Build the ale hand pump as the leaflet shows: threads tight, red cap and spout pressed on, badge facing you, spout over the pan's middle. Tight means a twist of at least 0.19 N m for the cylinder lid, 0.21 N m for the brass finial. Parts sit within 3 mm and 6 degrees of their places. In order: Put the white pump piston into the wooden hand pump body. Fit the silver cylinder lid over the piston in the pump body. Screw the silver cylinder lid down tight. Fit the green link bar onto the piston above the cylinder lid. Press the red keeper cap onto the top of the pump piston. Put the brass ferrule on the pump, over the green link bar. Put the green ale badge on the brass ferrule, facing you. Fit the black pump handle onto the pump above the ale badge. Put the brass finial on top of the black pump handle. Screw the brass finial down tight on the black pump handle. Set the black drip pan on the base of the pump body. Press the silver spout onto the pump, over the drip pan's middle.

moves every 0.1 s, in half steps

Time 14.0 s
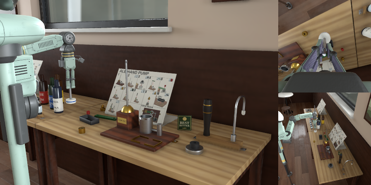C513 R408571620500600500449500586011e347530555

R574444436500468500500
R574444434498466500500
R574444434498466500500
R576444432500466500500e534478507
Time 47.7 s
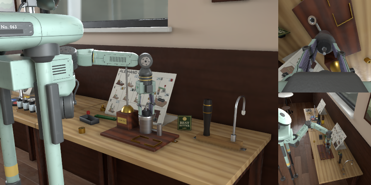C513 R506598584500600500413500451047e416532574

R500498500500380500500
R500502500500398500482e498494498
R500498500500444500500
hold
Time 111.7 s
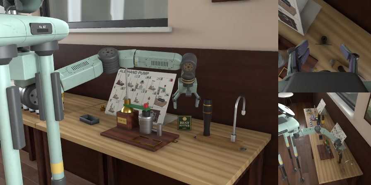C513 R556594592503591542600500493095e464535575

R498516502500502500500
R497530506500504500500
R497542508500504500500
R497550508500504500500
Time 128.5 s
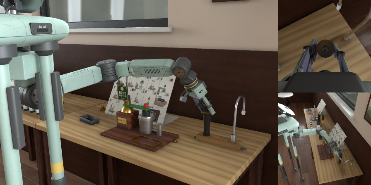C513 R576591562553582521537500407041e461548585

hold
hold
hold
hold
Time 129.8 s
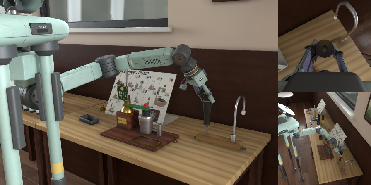C513 R576576562553582521537500407039e461543583

R487438507
R475436512
R458434520
R445434527
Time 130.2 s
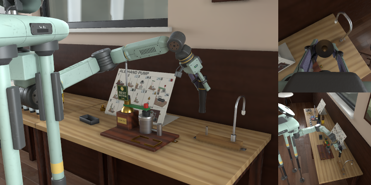C513 R569563565553582521537500407039e457536585

R431434534
R422432537e438472545
R416432541e438476543
R416434541
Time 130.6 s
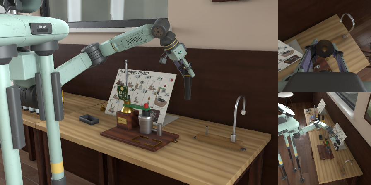C513 R553549573554582521537500407039e444530594

R416432541e439486537
R416430541e447498534
R416432541e445494529
R416432543e440484523
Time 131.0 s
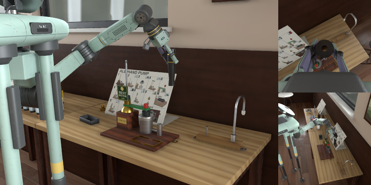C513 R535534581554582521537500407039e431527601

R416432541e438480519
R416430541
R416432541
R416432543
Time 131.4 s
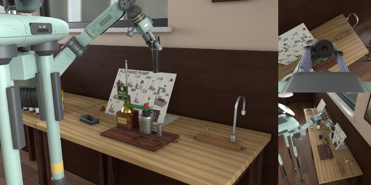C513 R517520589553582521536500407039e418523605

R414434543
R414438543
R414446543
R418458541
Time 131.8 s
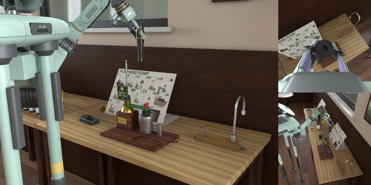C513 R499507598553582521536500407039e405519606

R424472538
R439486531
R458494522
R473498514
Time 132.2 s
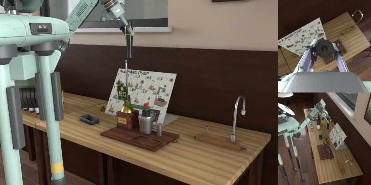C513 R487504604553582521537500407039e395520607

R485500507
hold
hold
hold
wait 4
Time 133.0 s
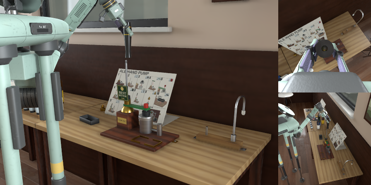C513 R486505604553582521537500407039e394521608

R498502498
R494504497
R492506495
R492506495
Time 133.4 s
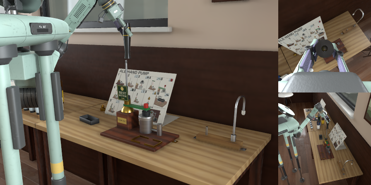C513 R485506604553582521537500407039e393521608

R492506495
R492506495500500502500
R494508497
R496510498
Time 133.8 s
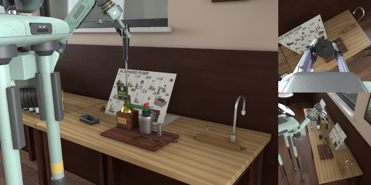C513 R484507603553583521537500407039e392522609

R498510500
R500508500
R500508500
R500506500
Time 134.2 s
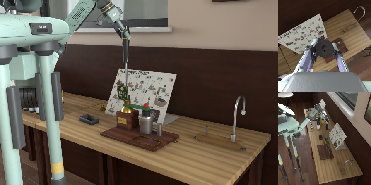C513 R483509603553583521537500407039e391523609

hold
hold
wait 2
R500510500
R500524500
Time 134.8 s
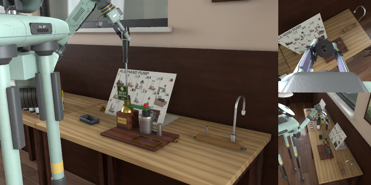C513 R484511603553583521537500407039e391524610

R500546500
R500564500
R498578500500500500500e457532510
R498584500e453530508
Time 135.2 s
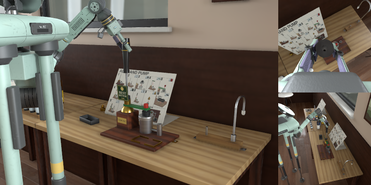C513 R484525603553582521537501407039e386531612

R498586500
R500588500
R500584500
R500580498
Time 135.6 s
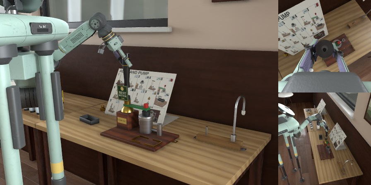C513 R484544603553582521537500407038e380541614

R498566500
R498550500
R500530500
R500514500
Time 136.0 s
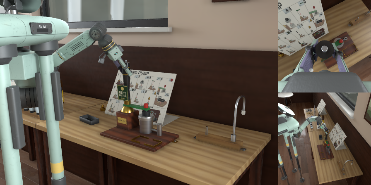C513 R484554603553582521537500407037e377547615

R500502500500500500490
hold
hold
hold
hold
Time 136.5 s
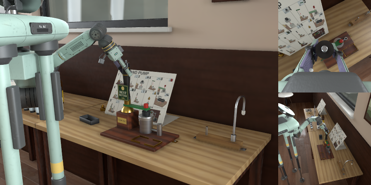C513 R484554603553582521537500407037e377548615

R498500500500500500523
hold
hold
hold
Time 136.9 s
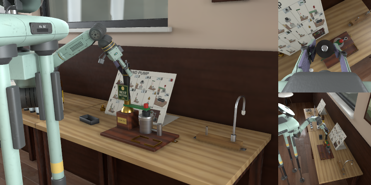C513 R483554603553582521537500407058e377548615

hold
hold
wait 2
R498494498
R492488497
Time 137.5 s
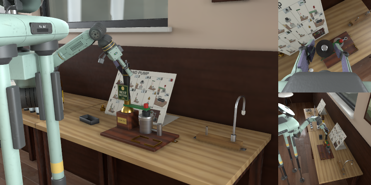C513 R483553602553582521537500407060e377547615

R484478495
R479468492
R471458491
R460458493500496502500e485482493
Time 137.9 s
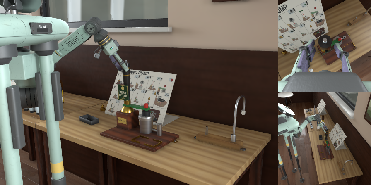C513 R478546601553582521537500407060e374544614

R448466499500490504500
R437482509497486506496
R424504519495480508500e424476471
R415522529495474510500e413478464
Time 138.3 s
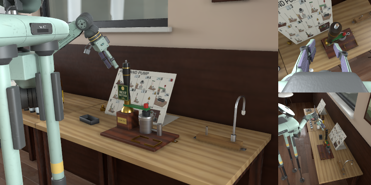C513 R463544603546585526548500412056e364541611

R409532536493468509500e407486458
R402542542491466511500e408492452
R400546543491464511500e416502453
R404544542491466511500e422496447
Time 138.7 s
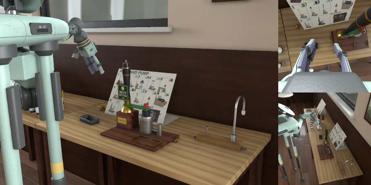C513 R443552612533589530568500427056e345540601

R412544547489466511500e429486444
R423544554489464511500e446490455
R444546563489464509500
R465548575489464509500
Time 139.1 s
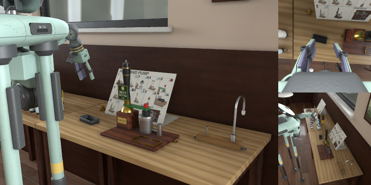C513 R428562624519594529585499447056e334539592

R486546587489464507500
R504546593489466507500
R518546598490466505500
R521548600490464505500
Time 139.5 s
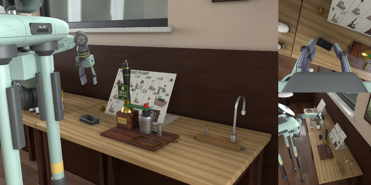C513 R429572644508597523596500470056e341538598

R523546600490464503500
R523546602490466503500
R523546600490466501500
R525548603488466501500
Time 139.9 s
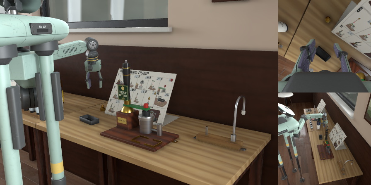C513 R433582665501599515600500496056e356540607

R525548601488464499500
R524550596490464499500
R523556586490466497500
R520560572490468497500
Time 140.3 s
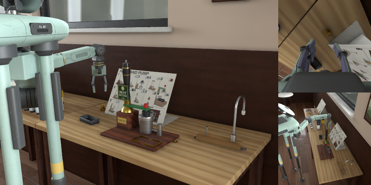C513 R436593684499600505598500521056e375545615

R515560554492472497500
R513552535494478497500
R508538519496486498500
R505526506498490498500
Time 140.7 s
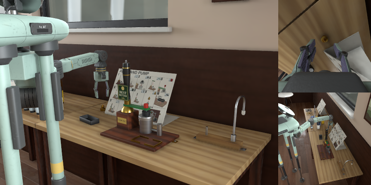C513 R438603691500600499594500535056e387551617

R502514502
R502504500
R502500500
hold
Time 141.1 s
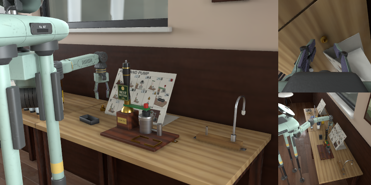C513 R438605691500600500593500537056e387552617

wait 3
R500506498
R500516498
R498528496
R499538494
